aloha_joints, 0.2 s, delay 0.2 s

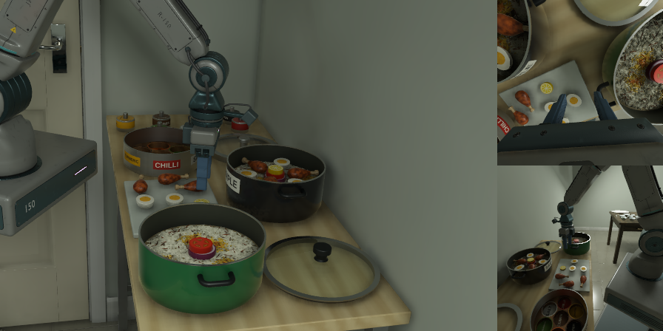R joints -3 24 6 116 -4 41 -1, 497 63 128, 0 0 -100, 22 -98 0, 49. Torso joints 510. Base. Camera 885 -1059 668, -23 89 -39, 96 28 7
[-0.057, 0.413, 0.104, 2.024, -0.067, 0.712, -0.021, 0.45, 0.510, 0.000, 0.000, 0.000]

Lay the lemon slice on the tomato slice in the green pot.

[-0.219, 0.514, 0.141, 2.079, -0.129, 0.567, 0.058, 0.45, 0.510, 0.000, 0.000, 0.000]
